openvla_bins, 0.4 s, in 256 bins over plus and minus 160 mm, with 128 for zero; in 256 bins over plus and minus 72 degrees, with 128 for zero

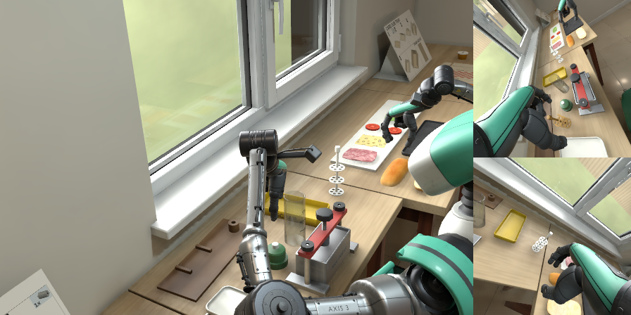R 462 -49 1485, 7 89 44, -69 -28 67, 44, tips 15 18 124, 23 76 125, 6 77 125, -10 40 66, -22 39 60. L 90 103 1158, 5 90 44, -22 44 -87, 52, tips 15 -1 124, 15 -92 126, 6 -43 74, -10 -41 66, -21 -39 59. Base. Camera 897, -6 -89 -46

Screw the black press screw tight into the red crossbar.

128 128 128 128 128 128 115 128 128 128 128 128 128 128 128 128 128 128 128 128 128 128 128 129 128 128 128 128 138 128 128 128 128 128 128 128 128 128 128 128 128 128 128 128 128 128 128
